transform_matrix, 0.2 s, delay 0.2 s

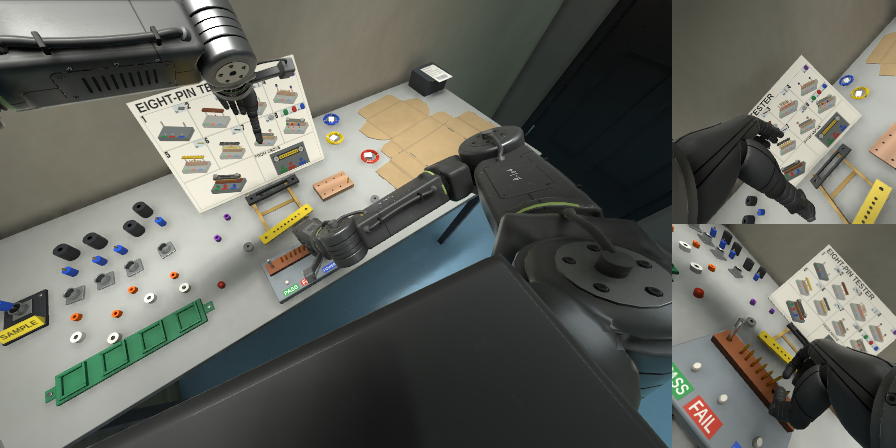R 388 -70 877, 8 3 -100, 93 35 8, 5, tips 15 26 90, 15 53 92, 6 36 62, -8 34 55, -18 33 50. L 567 -46 1120, 0 0 -100, -100 0 0, 81, tips 13 10 103, 18 -89 104, 3 -90 105, -11 -90 102, -24 -88 86. Base. Camera 116 -28 1434, 47 -21 -86, -40 -92 0
right matrix: -0.347 0.935 0.080 0.388 0.938 0.346 0.026 -0.070 -0.003 0.084 -0.996 0.877; gripper: 0.005; thumb: 0.015 0.026 0.090; index: 0.015 0.053 0.092; middle: 0.006 0.036 0.062; ring: -0.008 0.034 0.055; little: -0.018 0.033 0.050
left matrix: 0.001 -1.000 -0.003 0.567 -1.000 -0.001 0.001 -0.046 -0.001 0.003 -1.000 1.120; gripper: 0.081; thumb: 0.013 0.010 0.103; index: 0.018 -0.089 0.104; middle: 0.003 -0.090 0.105; ring: -0.011 -0.090 0.102; little: -0.024 -0.088 0.086
base: 0.000 0.000 0.000

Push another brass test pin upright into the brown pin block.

right matrix: -0.347 0.935 0.080 0.389 0.938 0.346 0.028 -0.069 -0.001 0.085 -0.996 0.874; gripper: 0.006; index: 0.015 0.052 0.092; little: -0.017 0.033 0.049
left matrix: 0.001 -1.000 -0.002 0.566 -1.000 -0.001 0.001 -0.047 -0.001 0.002 -1.000 1.121
